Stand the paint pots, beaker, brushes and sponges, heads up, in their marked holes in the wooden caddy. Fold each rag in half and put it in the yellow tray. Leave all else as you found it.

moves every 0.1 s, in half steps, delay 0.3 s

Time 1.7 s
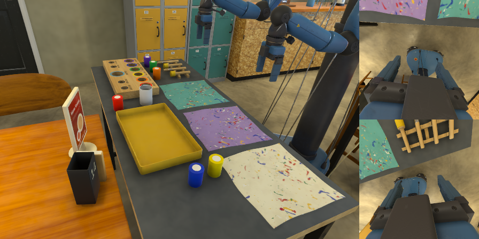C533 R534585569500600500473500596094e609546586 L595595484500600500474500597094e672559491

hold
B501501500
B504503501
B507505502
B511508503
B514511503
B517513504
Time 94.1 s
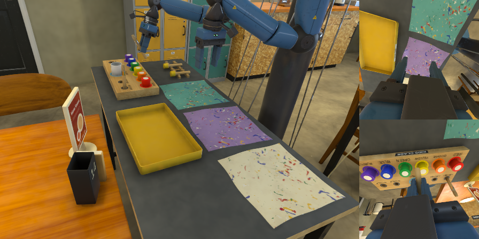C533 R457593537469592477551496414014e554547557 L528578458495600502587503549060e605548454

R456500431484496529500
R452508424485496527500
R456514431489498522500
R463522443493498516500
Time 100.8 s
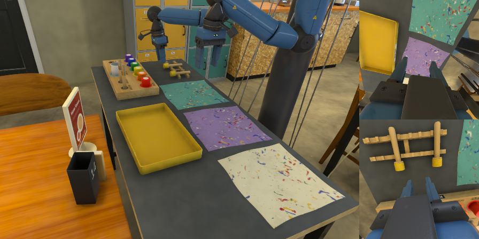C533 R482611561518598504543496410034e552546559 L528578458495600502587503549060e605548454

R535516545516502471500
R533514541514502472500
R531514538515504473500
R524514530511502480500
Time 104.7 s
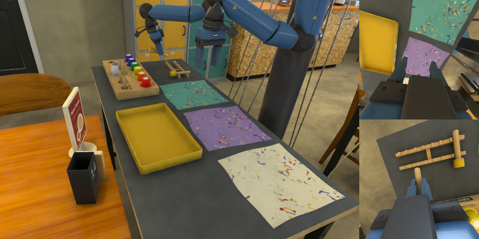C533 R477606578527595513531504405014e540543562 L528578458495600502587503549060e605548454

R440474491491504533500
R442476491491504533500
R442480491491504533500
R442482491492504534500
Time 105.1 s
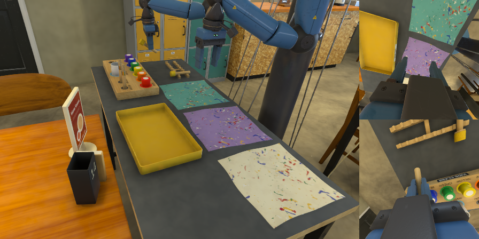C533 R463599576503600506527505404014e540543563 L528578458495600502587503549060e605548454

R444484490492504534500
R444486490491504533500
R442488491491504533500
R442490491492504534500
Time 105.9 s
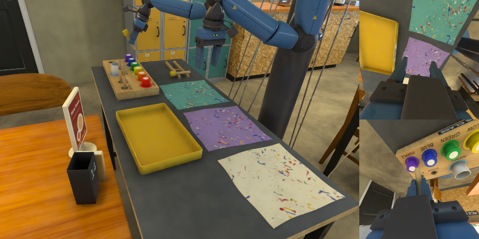C533 R437593572454589495519504402014e543544563 L528578458495600502587503549060e605548454

R426504487493504532500
R429514488495504524500
R439522489495502516500
R458530491497500511500
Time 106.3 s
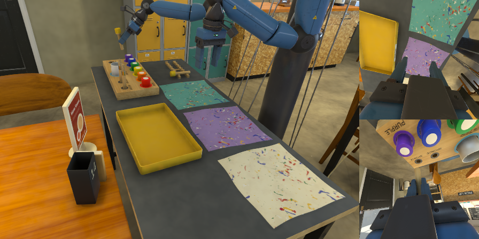C533 R423592570434574491515501401014e542543563 L528578458495600502587503549060e605548454

R476536495499500507500
R492540498
R499540498
R502536499
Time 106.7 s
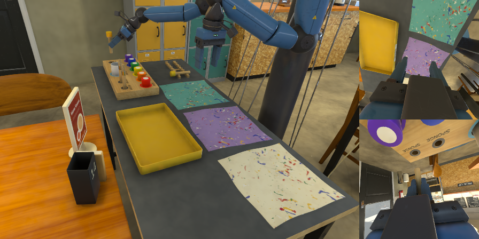C533 R411598568425566490513500401014e533539564 L528578458495600502587503549060e605548454

R500526500
R502514499
hold
hold
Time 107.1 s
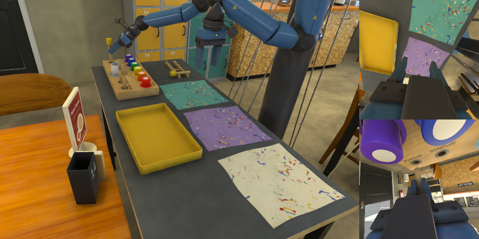C533 R410606568425565490513500401014e528537564 L528578458495600502587503549060e605548454

R500498500
R500500500
R500504500
R500508500
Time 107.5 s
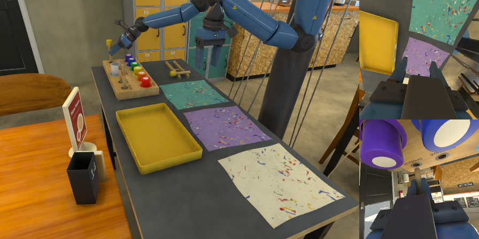C533 R411607568425565490513500401014e527537564 L528578458495600502587503549060e605548454

R500510500
R501512502
R501510502
R502510499
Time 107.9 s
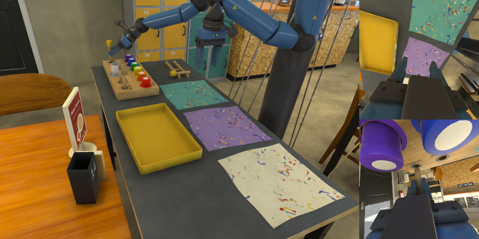C533 R410608568425565490513500401014e527536565 L528578458495600502587503549060e605548454

R502512499
R500510500
R500510500
R500510500
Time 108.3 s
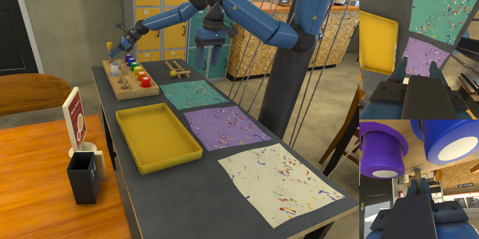C533 R411611568425565490513500401014e525535565 L528578458495600502587503549060e605548454

R500512500
R500510500
R500508500
hold
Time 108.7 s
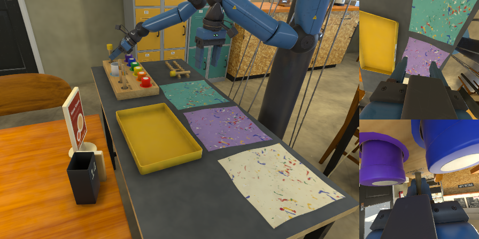C533 R411613568425565490513500401014e523534565 L528578458495600502587503549060e605548454

hold
R501500502500502500522
hold
R502500499
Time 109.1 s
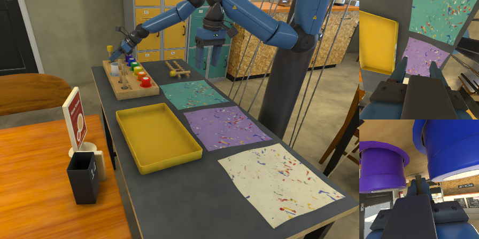C533 R410615568425565490513500401014e521532565 L528578458495600502587503549060e605548454

hold
hold
hold
hold
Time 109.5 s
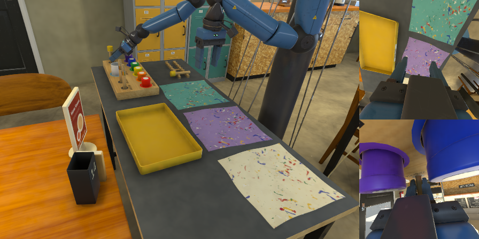C533 R411615568425565490513500401025e521532565 L528578458495600502587503549060e605548454

hold
hold
R507490501500498500500
R514480501
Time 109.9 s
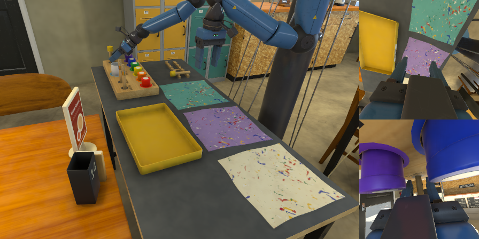C533 R411615568425565490513500401036e521533565 L528578458495600502587503549060e605548454

R529470502
R540460502499500498500
R553462500501500493500
R563468494504498486500
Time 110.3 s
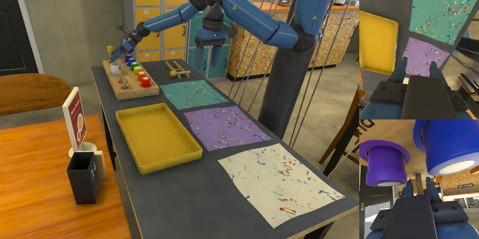C533 R413612568425565490514500401036e526535565 L528578458496600502587503549060e605548454

R575476487505496476500
R585482484508496470500
R587490483509496467500
R584498482508496466500
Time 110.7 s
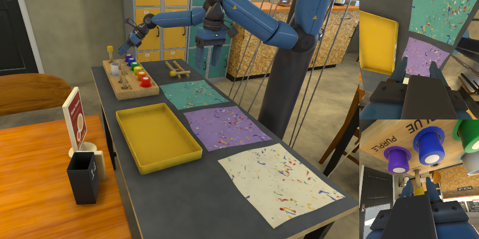C533 R426604567431571490514501401036e542543563 L528578458495600502587503549060e605548454

R577506486508496466500
R573512486508496466500
R568516487508496466500
R567516488510494465500
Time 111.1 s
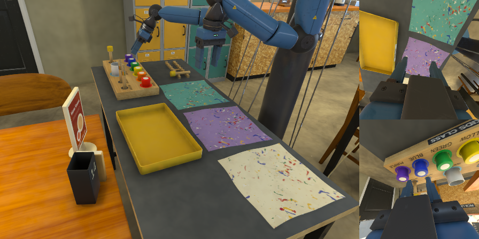C533 R445602564450587494518503402036e553546561 L528578458495600502587503549060e605548454

R568516487509494463500
R566516486507496464500
R564516487508496466500
R565516489508494466500
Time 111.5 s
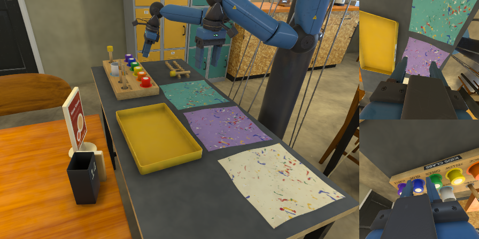C533 R460605561474597499522505403036e555547559 L528578458495600502587503549060e605548454

R563516490508494466500
R561516491508496466500
R560516489508496466500
R560516489508496466500
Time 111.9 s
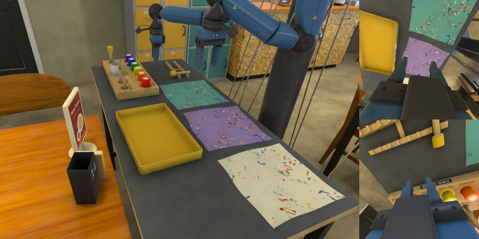C533 R474609559500600505526505404036e554547558 L528578458495600502587503549060e605548454

R561516491508496466500
R560518492508496466500
R560518492508496466500
R557516491509496467500
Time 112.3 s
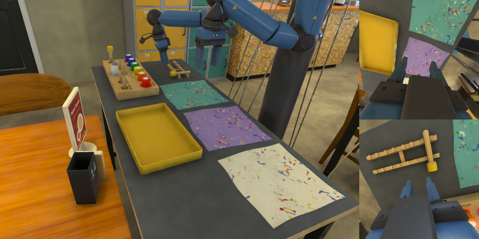C533 R488613557525596512531504405036e552546557 L528578458495600502587503549060e605548454

R552514491507496468500
R549514493507496471500
R540514493506498478500
R530516497505498484500
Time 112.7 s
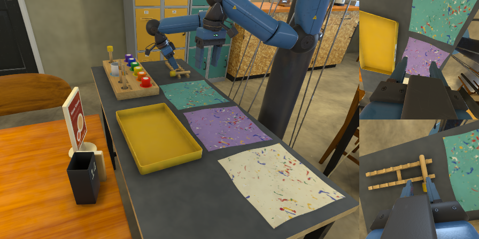C533 R501617555548585520534502406036e549546555 L528578458495600502587503549060e605548454

R521518500501500490500
R513520502
R508520502500500500500
R507518501
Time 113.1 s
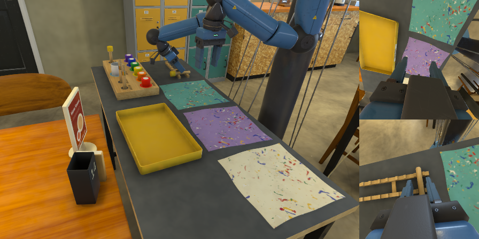C533 R509620554561576524536500407036e546545554 L528578458495600502587503549060e605548454

R503512501
hold
hold
hold
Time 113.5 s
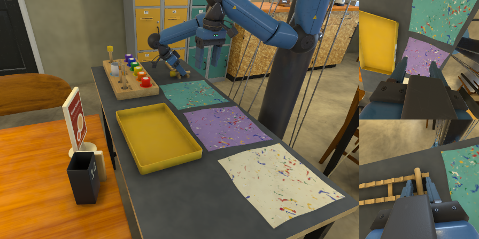C533 R511625554561575524536500407036e545544554 L528578458495600502587503549060e605548454

R500498500500500500494
hold
R500500500
R500500500500500500494
hold
R500500500500500500494
